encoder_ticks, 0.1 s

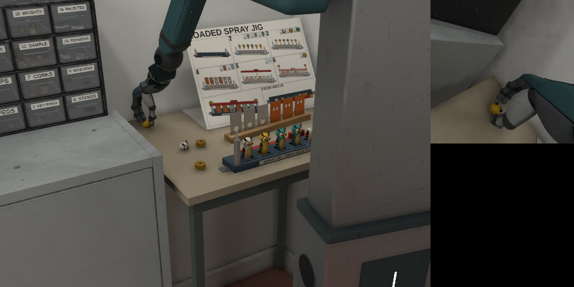R joints -27 102 47 -6 -1, 636 310 26, 1 -1 -100, 88 47 0, 34, tips 15 22 125, 24 71 126, 6 71 126. Torso joints 942. Base. Camera -693 450 551, 88 -23 -42, -27 -96 -2
1740,3208,2580,1982,2032,34,15,22,125,24,71,126,6,71,126,942,0,0,2048

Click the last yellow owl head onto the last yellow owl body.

1740,3234,2545,1990,2032,34,15,22,125,24,71,126,6,71,126,942,0,0,2048
